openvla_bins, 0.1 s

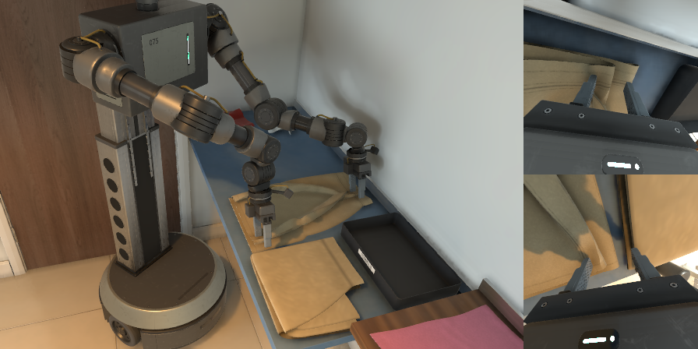R 3 189 1311, 6 95 30, 35 26 -90, 70. L 337 60 1545, 9 92 37, 32 33 -89, 50. Base. Camera 924, 5 -83 -56

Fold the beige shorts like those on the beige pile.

129 129 127 128 128 128 163 129 129 126 128 128 128 115 128 128 128
